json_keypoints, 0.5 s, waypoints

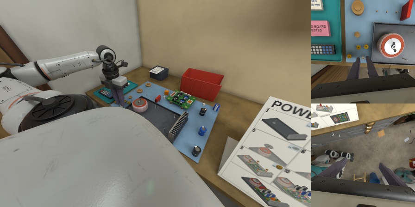R 275 -416 216, 0 0 -100, 0 -100 0, 128. L 183 551 47, 0 0 -100, 54 -84 0, 23. Base. Head 58 42. Camera 115 70 439, 40 63 -67, 84 -54 0
{"right": {"points": [275.0, -416.1, 336.4, 274.9, -342.1, 216.4, 275.1, -490.1, 216.3]}, "left": {"points": [183.4, 550.0, 166.7, 195.0, 532.2, 46.6, 171.7, 568.8, 46.8]}, "base": [0.0, 0.0, 0.000], "head": [1.004, 0.733]}

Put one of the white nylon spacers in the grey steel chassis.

{"right": {"points": [275.1, -416.1, 336.4, 275.0, -342.0, 216.5, 275.2, -490.0, 216.4]}, "left": {"points": [183.1, 550.0, 142.7, 194.9, 532.2, 22.6, 171.8, 568.9, 22.8]}, "head": [1.002, 0.733]}
